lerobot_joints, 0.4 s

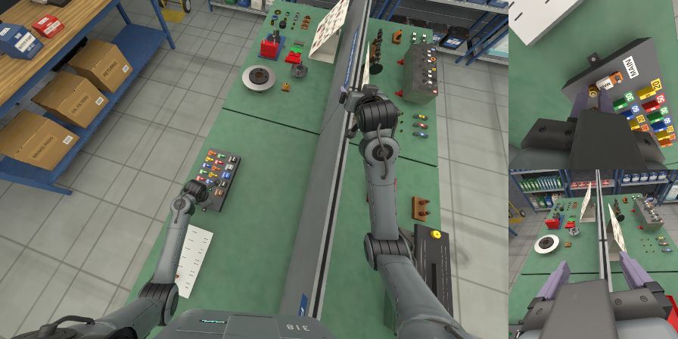R joints 25 21 -11 105 0 -70 21, 684 -314 511, 85 -19 -49, -16 -98 9, 94. L joints -6 3 1 89 -24 -82 145, 381 242 81, 0 0 -100, 84 54 0, 22. Torso joints 716. Base. Camera 216 3 973, 36 2 -93, 6 -100 0
{"right_j1.pos": 25.2, "right_j2.pos": 20.5, "right_j3.pos": -10.7, "right_j4.pos": 104.8, "right_j5.pos": -0.2, "right_j6.pos": -69.8, "right_j7.pos": 20.6, "right_grip.pos": 100, "left_j1.pos": -6.3, "left_j2.pos": 3.0, "left_j3.pos": 1.3, "left_j4.pos": 88.6, "left_j5.pos": -23.9, "left_j6.pos": -81.8, "left_j7.pos": 145.5, "left_grip.pos": 23, "t1.pos": 715.7, "forward.pos": 0.0, "left.pos": 0.0, "turn_left.pos": 0.0}

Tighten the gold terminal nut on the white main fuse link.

{"right_j1.pos": 25.2, "right_j2.pos": 20.5, "right_j3.pos": -10.7, "right_j4.pos": 104.8, "right_j5.pos": -0.2, "right_j6.pos": -69.8, "right_j7.pos": 20.6, "right_grip.pos": 100, "left_j1.pos": -6.6, "left_j2.pos": 3.1, "left_j3.pos": 1.2, "left_j4.pos": 89.1, "left_j5.pos": -23.8, "left_j6.pos": -81.5, "left_j7.pos": 145.6, "left_grip.pos": 1, "t1.pos": 715.7, "forward.pos": -0.1, "left.pos": 0.1, "turn_left.pos": 0.0}
